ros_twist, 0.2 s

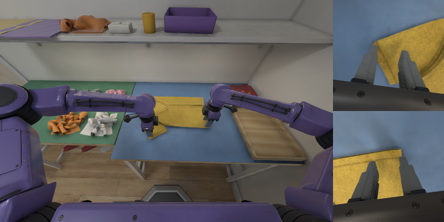R 484 -229 35, 0 0 -100, -100 3 0, 36. L 424 84 36, 0 0 -100, 100 -3 0, 36. Base. Head 0 50. Camera 127 0 556, 64 0 -77, 0 -100 0

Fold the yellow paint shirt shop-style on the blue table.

right_twist: {linear: {x: 0.000, y: 0.000, z: 0.000}, angular: {x: 0.00, y: 0.00, z: 0.00}}
right_gripper: {position: 0.036}
left_twist: {linear: {x: 0.000, y: 0.000, z: 0.000}, angular: {x: 0.00, y: 0.00, z: 0.00}}
left_gripper: {position: 0.036}
cmd_vel: {linear: {x: 0.000, y: 0.000}, angular: {z: 0.00}}
head: {pan: 0.00, tilt: 0.00}
